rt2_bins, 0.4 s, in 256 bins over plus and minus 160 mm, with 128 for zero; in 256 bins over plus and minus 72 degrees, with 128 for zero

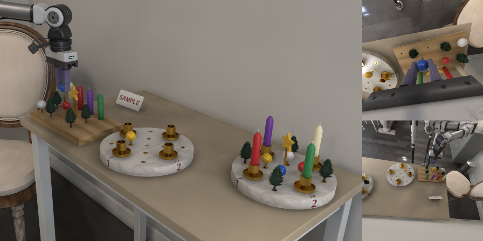R 582 6 157, 1 -1 -100, 12 99 -1, 28. Base. Camera -252 -1058 575, 76 54 -37, 59 -80 5

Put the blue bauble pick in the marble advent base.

0 130 54 130 128 128 124 254 128 128 128
